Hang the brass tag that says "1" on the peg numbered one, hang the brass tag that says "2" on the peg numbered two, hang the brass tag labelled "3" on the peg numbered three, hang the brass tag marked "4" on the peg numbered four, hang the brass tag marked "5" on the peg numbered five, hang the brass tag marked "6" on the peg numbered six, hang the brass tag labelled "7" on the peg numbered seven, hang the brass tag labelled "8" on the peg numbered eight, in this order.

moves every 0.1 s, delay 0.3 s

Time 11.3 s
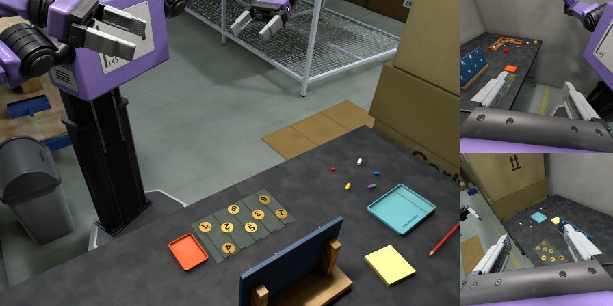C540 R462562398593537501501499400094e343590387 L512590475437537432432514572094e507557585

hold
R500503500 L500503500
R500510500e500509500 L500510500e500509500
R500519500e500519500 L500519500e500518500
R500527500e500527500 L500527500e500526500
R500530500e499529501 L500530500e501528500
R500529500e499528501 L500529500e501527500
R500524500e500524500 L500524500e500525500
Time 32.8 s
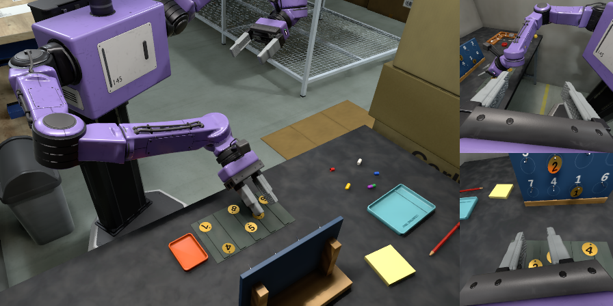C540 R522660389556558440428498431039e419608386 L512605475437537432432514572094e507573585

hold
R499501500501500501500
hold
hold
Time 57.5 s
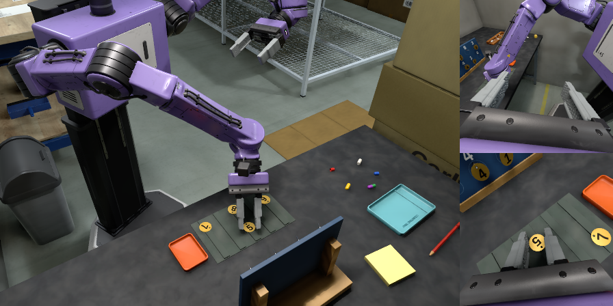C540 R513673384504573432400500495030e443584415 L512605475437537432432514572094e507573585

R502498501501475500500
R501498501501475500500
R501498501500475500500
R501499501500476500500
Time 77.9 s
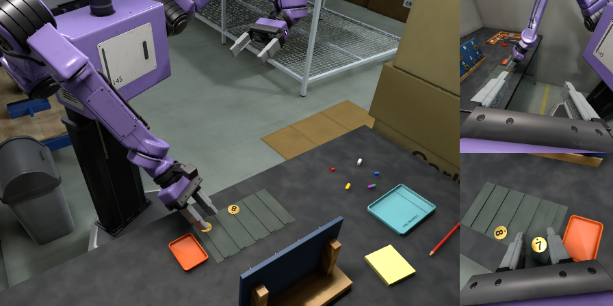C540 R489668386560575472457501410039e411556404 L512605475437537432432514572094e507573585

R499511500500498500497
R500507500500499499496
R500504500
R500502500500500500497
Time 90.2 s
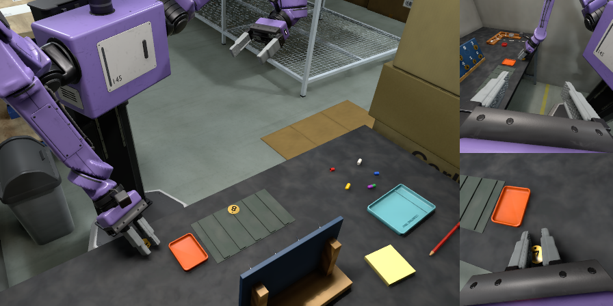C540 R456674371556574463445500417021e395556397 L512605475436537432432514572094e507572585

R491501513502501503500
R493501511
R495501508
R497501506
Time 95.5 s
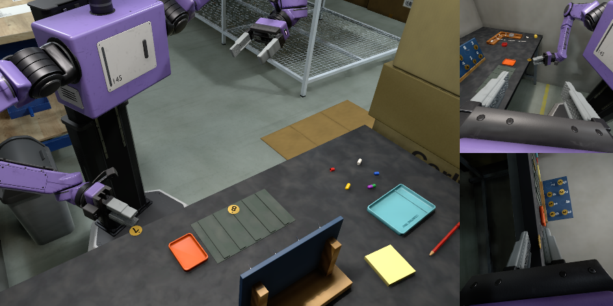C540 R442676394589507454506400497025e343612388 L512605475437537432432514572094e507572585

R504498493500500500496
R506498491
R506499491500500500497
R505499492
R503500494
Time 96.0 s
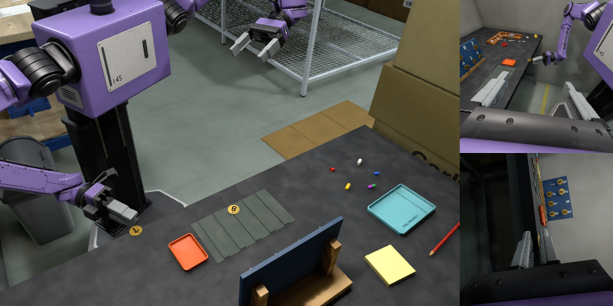C540 R443676392589507454506400497017e343612388 L512605475437537432432514572094e507572585

hold
hold
hold
R500500500500500500487
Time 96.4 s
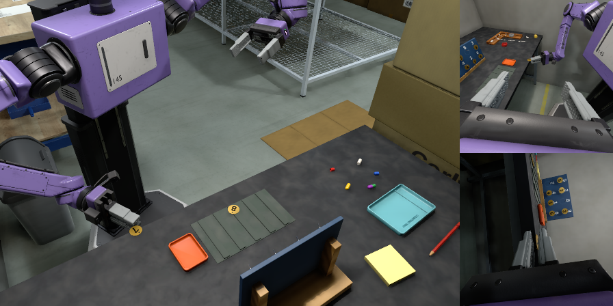C540 R444676390589507454506400496014e344612388 L512605475437537432432514572094e507572585

hold
hold
hold
hold
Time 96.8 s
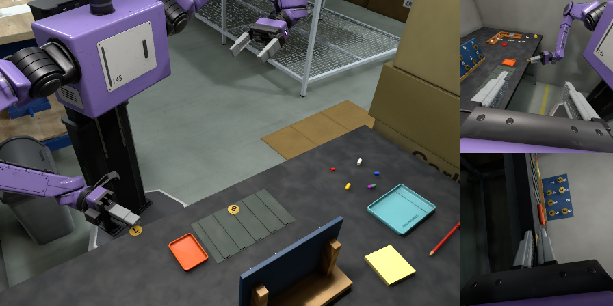C540 R445676389589507454506400497000e344612388 L512605475437537432432514572094e507572585

hold
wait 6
R500494500e506491495
R502488500e530473482 Le501502500
R506483500502500503500
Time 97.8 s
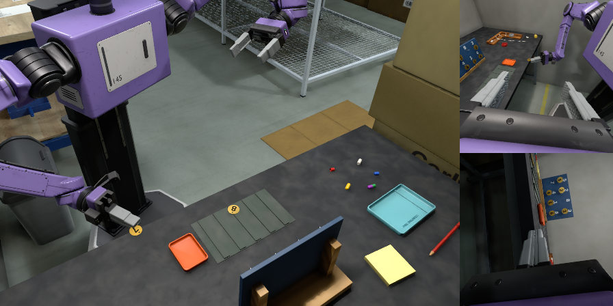C540 R445676389589507454506400497000e344612388 L512605475437537432432514572094e507572585

R515484501504500507500e558450475
R531484503506501510500e553457482
R543483501507503513500e539467491
R552484503507504514500e539477494
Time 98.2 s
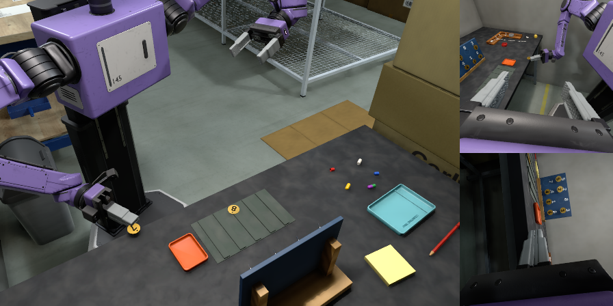C540 R445672388588509454508400496000e350605384 L511605475437537432432514572094e507572585

R556487505507505514500e549479494
R559492506508506513500e563479497
R561495506508507512500
R561497505508508512500
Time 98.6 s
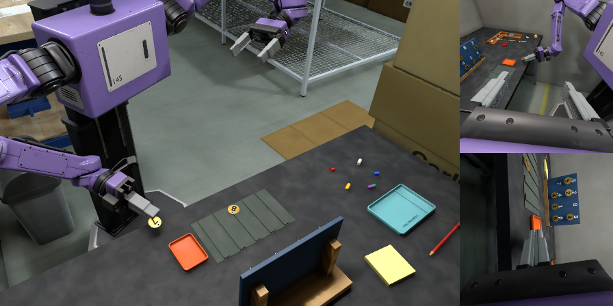C540 R460666389584526453522403488000e366592379 L512605475437537432432514572094e507572585

R560499504509510512500
R557501502510512513500
R553504500511513513500
R544507498511514513500
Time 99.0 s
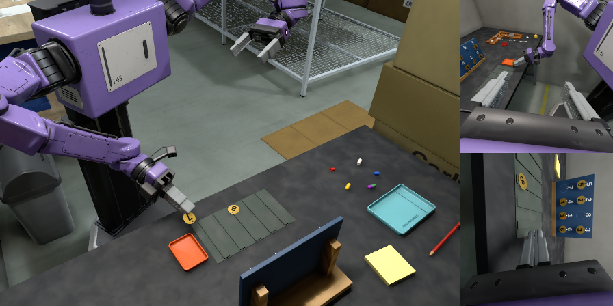C540 R481665390575542449535409477000e389585379 L512606475437537432432514572094e507572585

R534508496511514511500
R521508495509512509500
R511507495507509506500
R504507497
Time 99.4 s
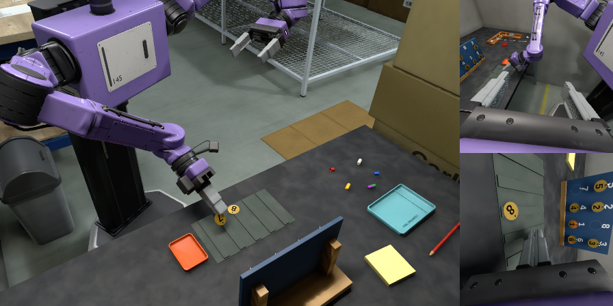C540 R499667390559559444543419460000e409582385 L512605475437537432432514572094e507572585

R501508498502502501500
R500508499
R500506500
R500503500
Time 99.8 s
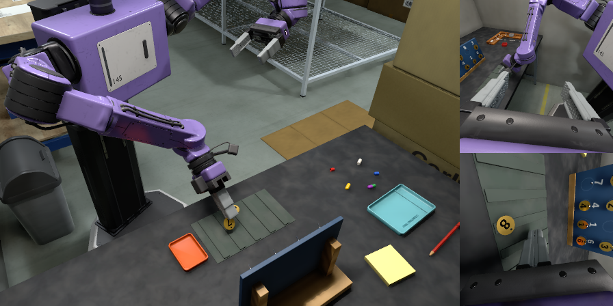C540 R503669389549566443544425450000e416583388 L512605475437537432432514572094e507572585

hold
hold
R499501499500500500510
R499501499500500500508
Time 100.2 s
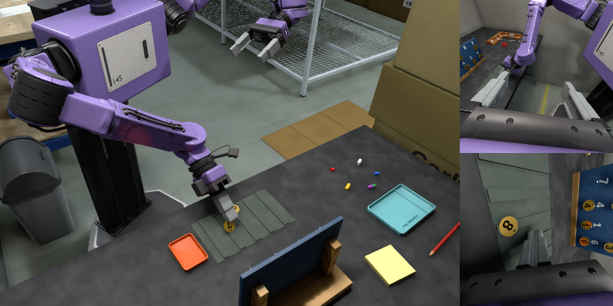C540 R503671389549567444544426449000e417585388 L512605475437537432432514572094e507572585

hold
hold
hold
hold
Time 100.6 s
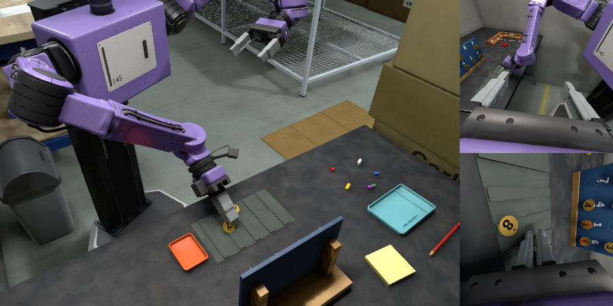C540 R503671389549567444544426449006e417585388 L512605475437537432432514572094e507572585

hold
R499499501
R498498502
R497496504
R496495504
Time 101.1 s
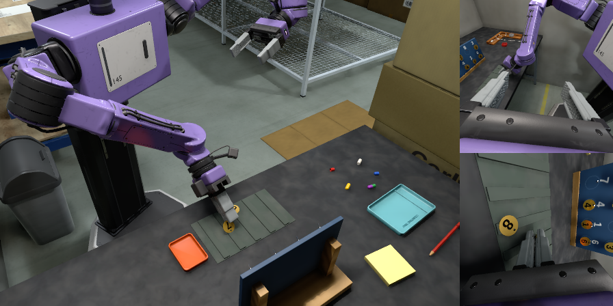C540 R503671389549567444544426449006e417585388 L512605475437537432432514572094e507572585

R496495504
R496495504
R496494505
R495493505501501500532
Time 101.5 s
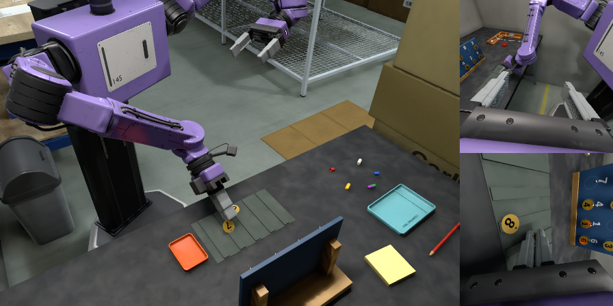C540 R502670390549567444544426449006e416584388 L512605475437537432432514572094e507572585

R497493504504505497500
R499494501507510493500
R501494499510514490500
R502494497512516488500
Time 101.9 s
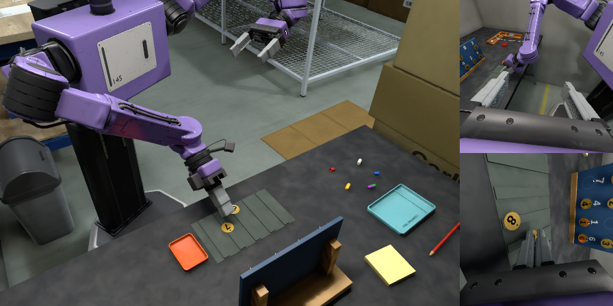C540 R500668392549567444543426449021e415582388 L512605475437537432432514572094e507572585

R502494495513516488500
R502495495513517488500
R502496494513517488500
R502498494513517488500
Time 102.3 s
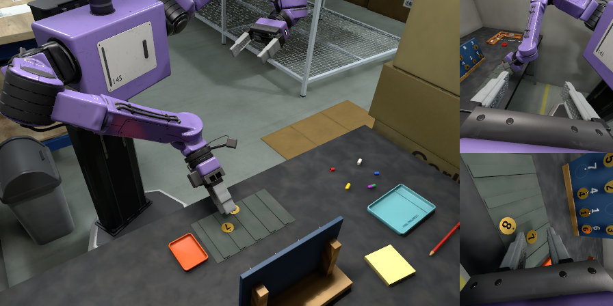C540 R501666391547568444525429434038e413584387 L512605475437537432432514572094e507572585

R503499494513516488500
R502500493513516488500
R502502494513517488500
R501502494513517487500
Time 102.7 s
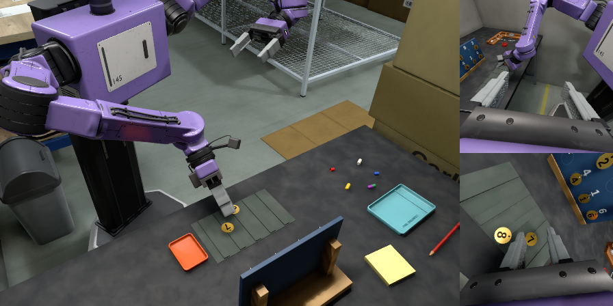C540 R501665389546570446500439421038e411587384 L512605475437537432432514572094e507572585

R501503495513517487500
R501503495513517487500
R500504496513517488500
R500504496512516488500
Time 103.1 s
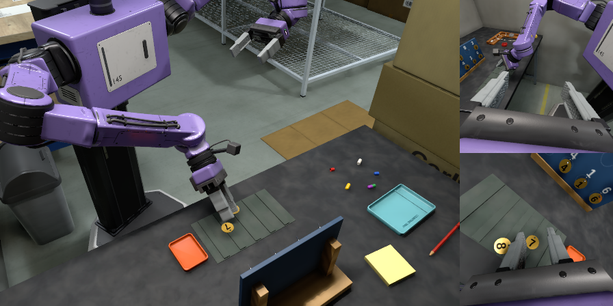C540 R502665387546572448476454415038e409591382 L512605475437537432432514572094e507572585

R499504496512516488500
R499504497513517488500
R499504497513517488500
R498504497513516488500
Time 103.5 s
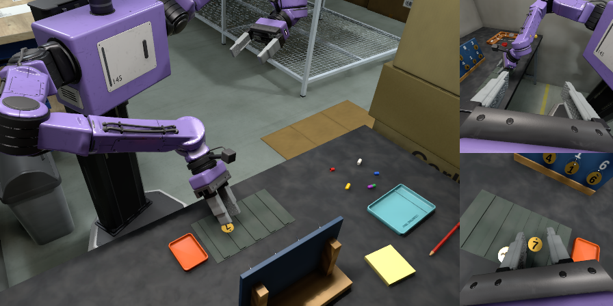C540 R502667386546573450453472416038e406595381 L512605475437537432432514572094e507572585

R498503498510513490500
R498502499508510493500
R499501499504506496500
hold
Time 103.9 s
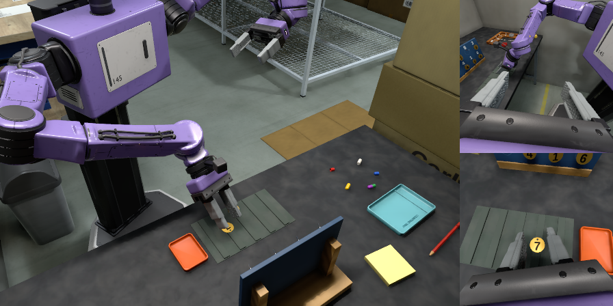C540 R502668385547574452434493425038e404599380 L512605475437537432432514572094e507572585

hold
hold
R500506502
R501512502
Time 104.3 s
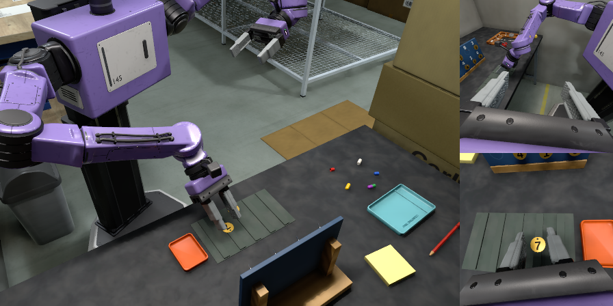C540 R501668384547574452429500430038e402601379 L512605475437537432432514572094e507572585

R500514502
R500511501500500500497
R500507500
R500505500
R500503500500500500497
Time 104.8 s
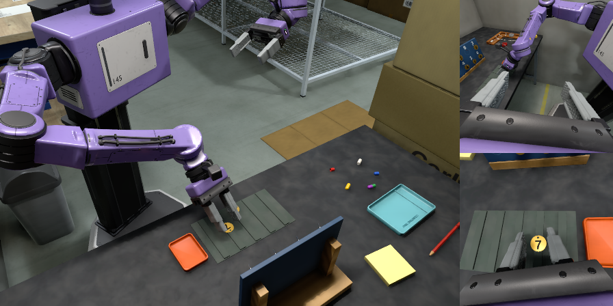C540 R502671385547574452429500430038e404602379 L512605475437537432432514572094e507572585

hold
R500500500500500500497
hold
R500500500500500500497
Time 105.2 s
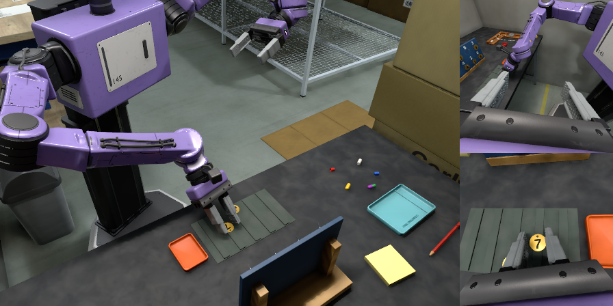C540 R502674385547574452429500430032e404603379 L512605475437537432432514572094e507572585

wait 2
R503491499494502495496
R509482498488504490509e509500503
R523474494483505486500
R538472490481505485500
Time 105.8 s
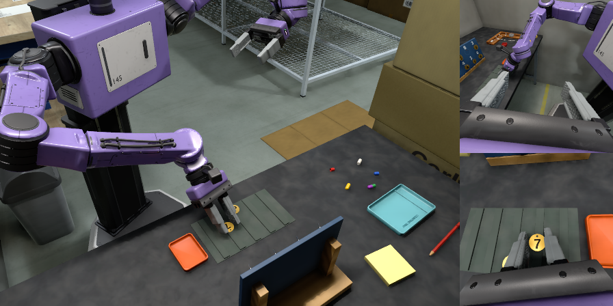C540 R502674385547574452429500430029e404603379 L512605475437537432432514572094e507572585

R552474484481506485500
R560478481481506485500
R563484477481506485500
R563487475480505485500
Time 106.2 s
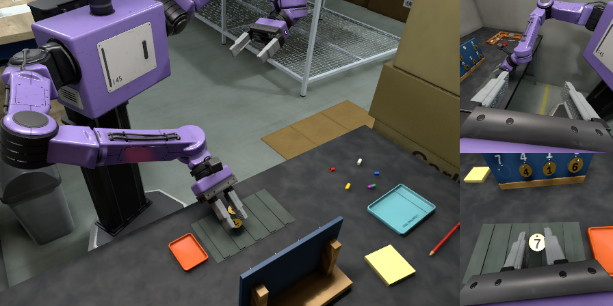C540 R508666383553558439425498434030e410603381 L512605475437537432432514572094e507573585

R556491474480505484500
R547493476481505485500
R532497480483505486500
R519498486486504488500
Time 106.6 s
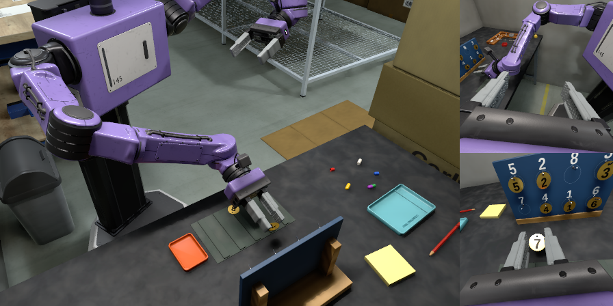C540 R529660375556533424420498440030e427606391 L512605475437537432432514572094e507573585

R509499492490502492500
hold
hold
hold
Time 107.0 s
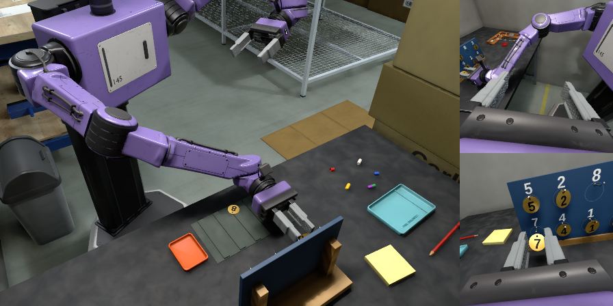C540 R543658368554507416416500445030e439616404 L512606475437537432432514572094e507573585

hold
R501501497
R502501495
R503501494
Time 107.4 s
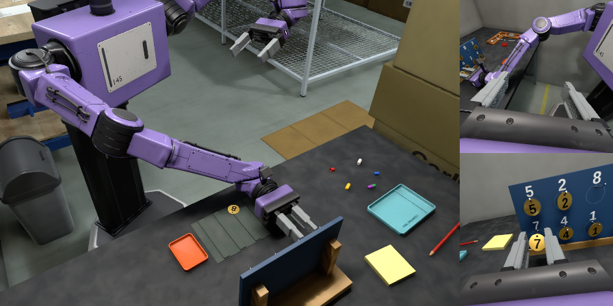C540 R543658367554501416416500446030e440618407 L512605475437537432432514572094e507573585

R503501495
R502502496
R502503496
R502503496
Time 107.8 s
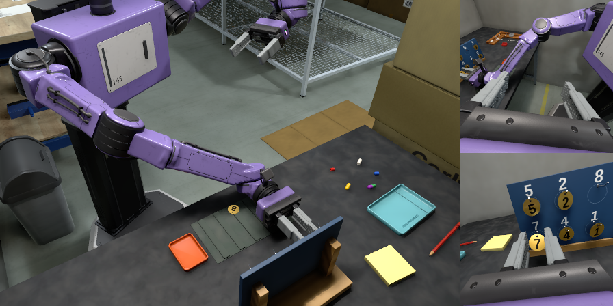C540 R544659365554502416416500446030e440619407 L512605475437537432432514572094e507573585

R503503495
R503503496
R503502496
hold
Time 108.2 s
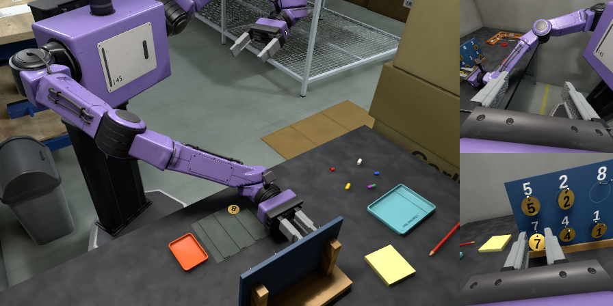C540 R545659364554501416416500446030e441620408 L512605475437537432432514572094e507573585

hold
hold
R500500499500500500510
R500500499500500500509
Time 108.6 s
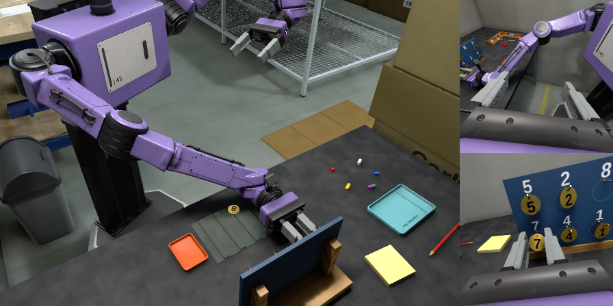C540 R546660363554501416416500446030e441622410 L512605475437537432432514572094e507573585

hold
hold
hold
hold
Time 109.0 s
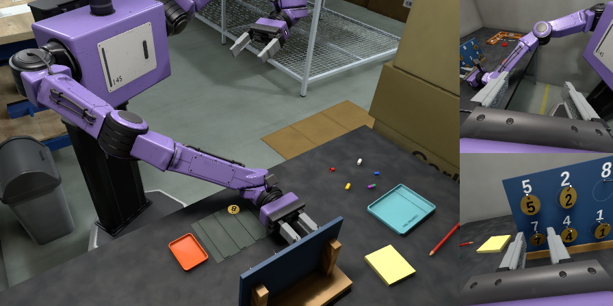C540 R546660363554501416416500446039e441622410 L512605475437537432432514572094e507573585

R495500507505502502500
R489500514509504504500
R479499524515507506500
R470499531518509507500
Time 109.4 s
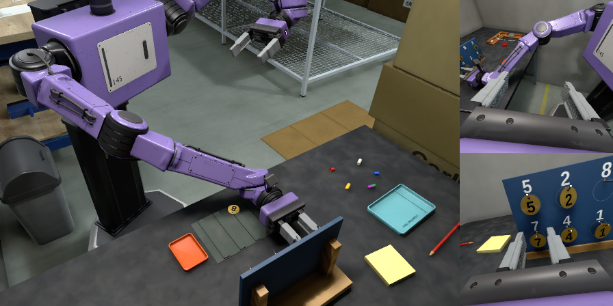C540 R546660363554502416416500446039e441622410 L512605475437537432432514572094e507573585

R461500537520510508500
R456501539521510508500
R453503540522510509500
R452504539522511509500
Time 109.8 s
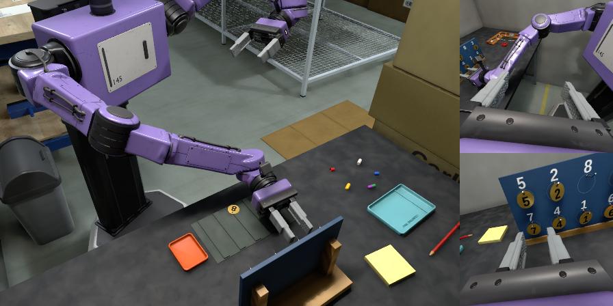C540 R539660371547520414412503453039e439615404 L512605475436537432432514572094e507573585

R451506539521511509500
R451508538521511509500
R454511534521511509500e487498488
R459513529521511509500e488503488
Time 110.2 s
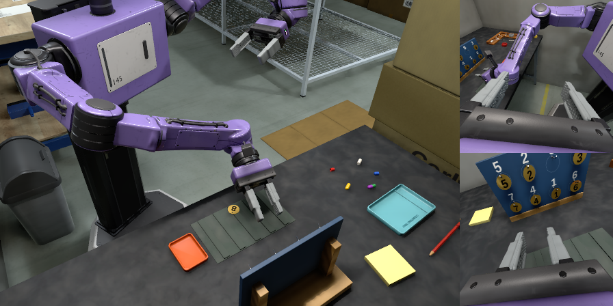C540 R523661385534545418407505464039e434606398 L512605475436537432432514572094e507573585

R470515520518509508500e491507492
R481515513514507506500
R491511506
R497505502504502502500
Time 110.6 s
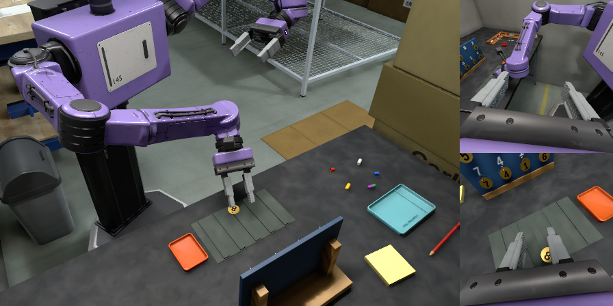C540 R507665396519567428403502476039e429604393 L512605475437537432432514572094e507573585

hold
R499500500
hold
R500501500
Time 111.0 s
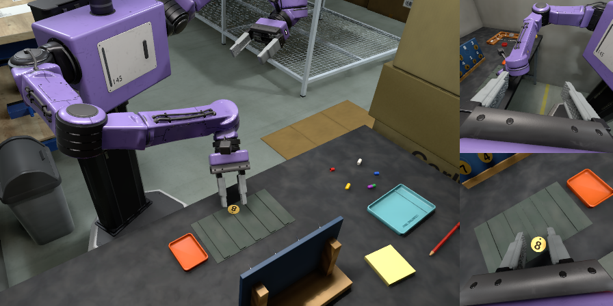C540 R504668398513574434402500481039e428606392 L512605475437537432432514572094e507573585

R500507500
R501512501
R500514501
R500511500500500500497
R500507500
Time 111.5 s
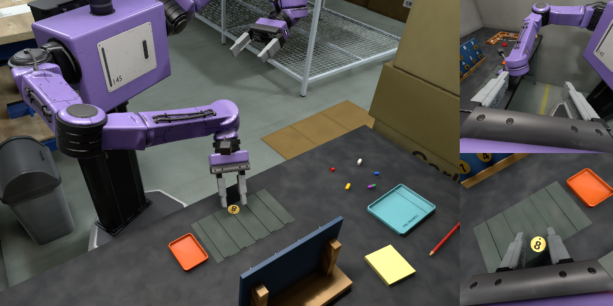C540 R504669398512575435402500481039e428606392 L512605475437537432432514572094e507573585

R500504500500500500497
hold
R500502500500500500497
hold
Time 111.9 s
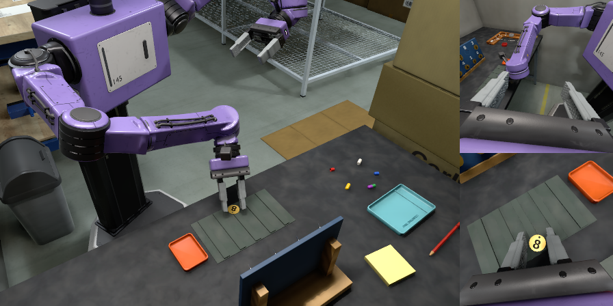C540 R504673398512575434402500481036e428609393 L512605475437537432432514572094e507573585

R500501500500500500497
hold
hold
R500492498494497497496
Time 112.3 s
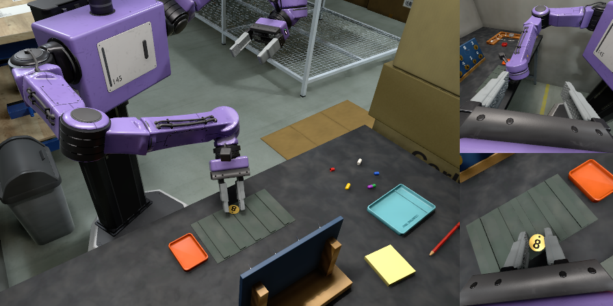C540 R504674398512574434402500481030e428609393 L512605475437537432432514572094e507573585

R502482494487494495509
R505469483482492492500
R508461471480492492500
R511458459479491492500
R513459451478491492500
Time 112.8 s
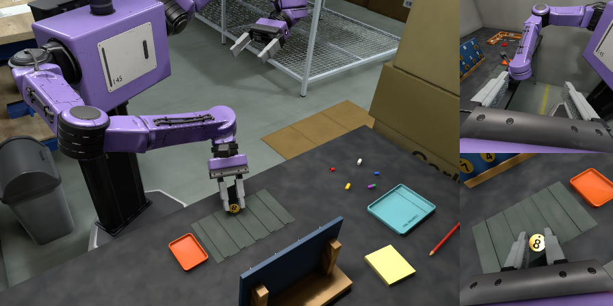C540 R505670397518568429403502477030e428607393 L512606475436537432432514572094e507573585

R515462447478491491500
R517464444478491491500
R518468443479491491500
R520471443478490492500
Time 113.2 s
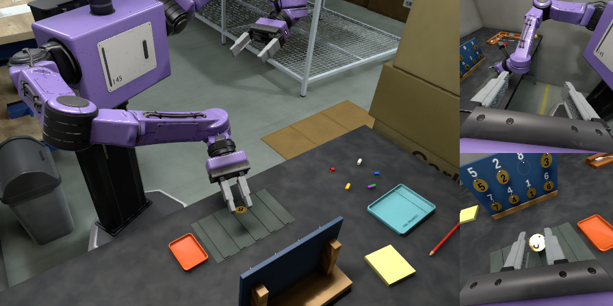C540 R508656383532546417406504466030e425600390 L512605475437537432432514572094e507573585

R519477448479491492500
R518483455479491492500
R514490467482492492500
R511495478485493494500
